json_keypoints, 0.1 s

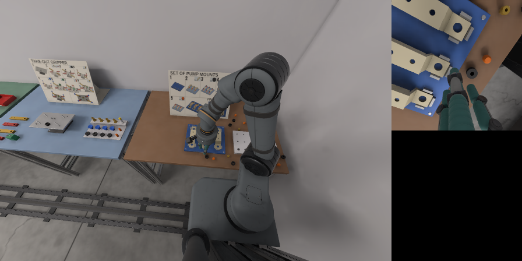R 345 155 909, 1 1 -100, -34 -94 -1, 34. Base. Head 5 56. Camera 11 175 1586, 56 5 -83, 9 -100 0
{"arm": {"points": [343.3, 153.8, 1029.4, 354.1, 179.9, 909.6, 335.8, 129.1, 909.1]}, "base": [0.0, 0.0, 0.000], "head": [0.086, 0.977]}

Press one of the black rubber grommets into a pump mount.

{"arm": {"points": [319.6, 137.8, 1017.4, 331.6, 162.8, 897.5, 308.9, 113.8, 897.2]}, "base": [0.0, -0.1, 0.000]}
